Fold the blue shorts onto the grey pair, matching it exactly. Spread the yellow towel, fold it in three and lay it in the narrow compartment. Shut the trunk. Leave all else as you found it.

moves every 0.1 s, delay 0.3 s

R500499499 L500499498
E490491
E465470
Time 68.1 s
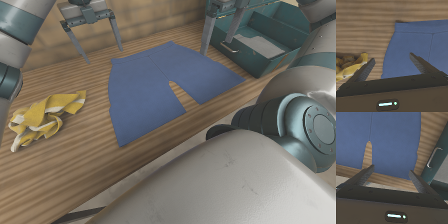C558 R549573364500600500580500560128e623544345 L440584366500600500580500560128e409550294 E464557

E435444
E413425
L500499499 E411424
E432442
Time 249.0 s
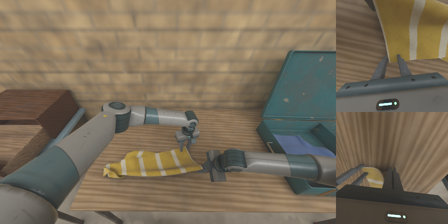C543 R545681324469592525501526403003e646602285 L530686359499600500405499469037e454589333 E500542

L500500499501500500490
L500501500501500500496
hold
L501500500
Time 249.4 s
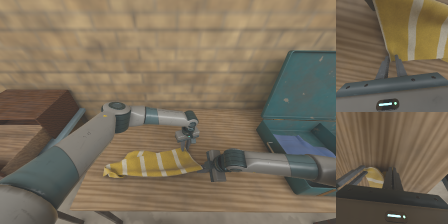C543 R545681324469592525501526403003e646602285 L530686359500600500405500469021e454589333 E500542

hold
L500501499500500499492
L500501499
L500501499500500499497
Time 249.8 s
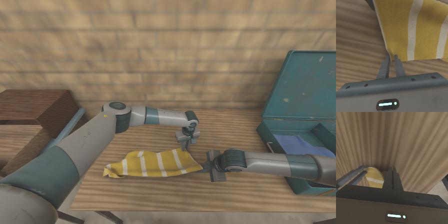C542 R545681324469592525501526403003e646602285 L530686359499600501405499469018e455589333 E500542

L500500499
hold
L500501499
hold
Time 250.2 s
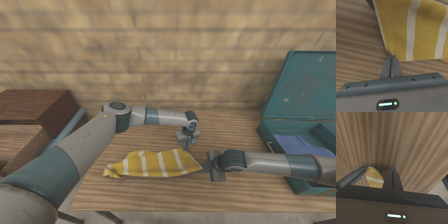C543 R545681324469592525501526403003e646602285 L531686359500600501405500469006e455590333 E500542

L500501499
hold
hold
L500500499
hold
L500501499
hold
hold
L500500499
hold
L500501499
hold
hold
L499500499
hold
L499501499
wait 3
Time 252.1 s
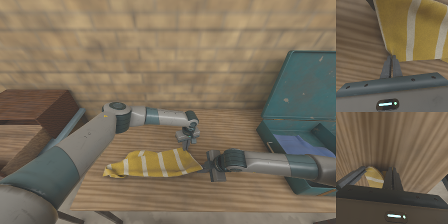C543 R545681324469592525501526403003e646602285 L531686359500600501405500469006e455590333 E500542

hold
hold
hold
hold
hold
hold
L500500499
hold
L500501499
hold
L499501499
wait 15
L499500499
hold
L499501499
hold
hold
hold
hold
hold
R499494501500500499500 L496496500500499500500
R499489502499501498500 L493491501500497500500
R499484504 L489486502500494500500
R499481504498501497500 L487482503500493500495
R499479504498500497500 L485480503500492500500
R499477505498500497500 L484478503500491500500
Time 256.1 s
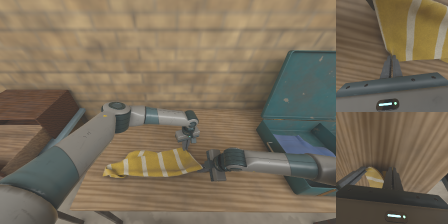C543 R545680324469592524501526403003e646602285 L530685359500600500405500468006e454589333 E500542

R499476506497500497500 L483476503500490500500
R499474507497501496500 L482474503500490500500
R499472507497501496500 L481473502499489500500
R499471506497501496500e493482519 L479472502499488500500
